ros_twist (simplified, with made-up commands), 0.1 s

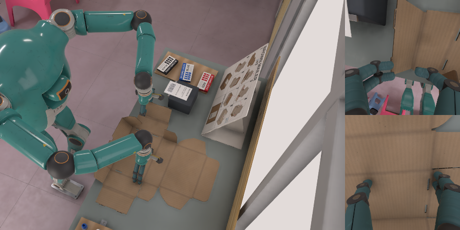R 565 -98 16, 1 0 -100, -1 -100 0, 126, tips 0 -76 145, 12 74 146, -12 74 146. L 465 166 55, 0 17 -99, 10 -98 -16, 38, tips 0 32 129, 12 -24 128, -12 -21 127. Base. Camera 813 -632 1358, -14 52 -84, 93 36 6

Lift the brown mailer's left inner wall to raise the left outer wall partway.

right_twist: {linear: {x: 0.000, y: 0.000, z: 0.000}, angular: {x: 0.00, y: 0.00, z: 0.00}}
right_gripper: {position: 0.117}
right_thumb: {thumb_x: 0.000, thumb_y: 0.000, thumb_z: 0.000}
right_index: {index_x: 0.000, index_y: 0.000, index_z: 0.000}
right_middle: {middle_x: 0.000, middle_y: 0.000, middle_z: 0.000}
left_twist: {linear: {x: 0.006, y: 0.084, z: -0.118}, angular: {x: -1.17, y: 0.05, z: -0.30}}
left_gripper: {position: 0.042}
left_thumb: {thumb_x: 0.000, thumb_y: 0.000, thumb_z: 0.000}
left_index: {index_x: 0.000, index_y: -0.024, index_z: 0.013}
left_middle: {middle_x: 0.000, middle_y: -0.017, middle_z: 0.007}
cmd_vel: {linear: {x: 0.000, y: 0.000}, angular: {z: 0.00}}
